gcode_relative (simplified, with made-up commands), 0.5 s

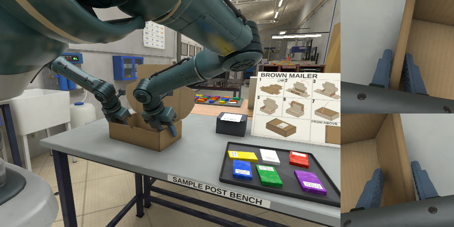R 503 -75 905, 56 -10 -82, -6 -100 8, 42. L 522 155 886, 56 9 -82, -7 -99 -16, 18. Base. Camera -108 -389 1157, 87 43 -25, 45 -89 0

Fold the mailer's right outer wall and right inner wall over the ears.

T1 G91 G1 X4.4 Y-20.8 Z-4.2 A-6.5 B0.2 C0.2 S23.5
T2 G91 G1 X0.0 Y0.0 Z0.0 A0.0 B0.0 C0.0 S13.8
